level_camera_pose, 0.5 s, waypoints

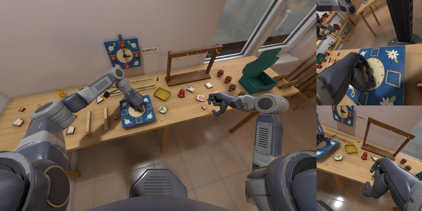R 265 497 329, -34 94 -1, -18 -6 98, 19, tips 17 23 107, 17 71 107, 6 43 74, -9 40 66, -21 39 59. L -130 600 387, 0 100 0, -83 0 56, 10, tips 19 -29 106, 18 -64 107, 7 -45 63, -10 -42 57, -22 -41 52. Base. Head 0 55. Camera 1487, 0 82 57, 100 0 0
R566624332466594499482494598019t500500500i500500500m500500500r500500500l500500500 L467650347500600500417500556010t500500500i500500500m500500500r500500500l500500500 B500500500 E500500

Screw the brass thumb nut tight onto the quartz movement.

Ri499501500m500500499 L467650347499600500402500519011t499501500i500499500m500501505r500502503l501500502 B500501500
